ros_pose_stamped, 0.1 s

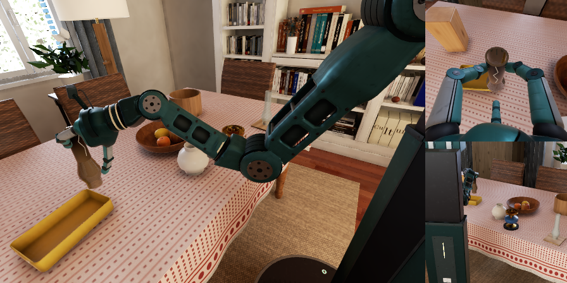R 723 -21 1034, 82 -18 -55, -46 -79 -42, 79, tips 0 -25 153, 23 13 154, -80 46 150. Base. Camera 300 371 1296, 16 -84 -52, -99 -15 -6
pose: {position: {x: 0.7232, y: -0.0211, z: 1.0342}, orientation: {x: -0.821, y: 0.319, z: -0.469, w: 0.072}}
gripper: {position: 0.0792}
thumb: {thumb_x: 0.0000, thumb_y: -0.0251, thumb_z: 0.1530}
index: {index_x: 0.0231, index_y: 0.0133, index_z: 0.1540}
middle: {middle_x: -0.0796, middle_y: 0.0460, middle_z: 0.1496}
base: {forward: 0.0000, left: 0.0000, turn_left: 0.000}

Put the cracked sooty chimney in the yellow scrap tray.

pose: {position: {x: 0.7648, y: 0.0143, z: 1.0276}, orientation: {x: -0.827, y: 0.298, z: -0.469, w: 0.087}}
gripper: {position: 0.0642}
thumb: {thumb_x: 0.0000, thumb_y: -0.0127, thumb_z: 0.1483}
index: {index_x: 0.0074, index_y: 0.0045, index_z: 0.1472}
middle: {middle_x: -0.0792, middle_y: 0.0455, middle_z: 0.1496}
base: {forward: -0.0001, left: 0.0000, turn_left: 0.001}
